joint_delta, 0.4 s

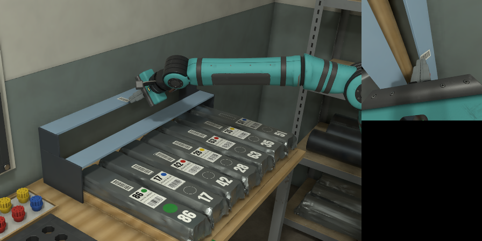R joints -7 22 74 -32 38 132, 1043 48 204, 75 -24 -62, 59 -19 79, 0. Camera 509 1312 782, 25 -87 -43, -95 -30 5

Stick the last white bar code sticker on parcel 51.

R501501461524531469501
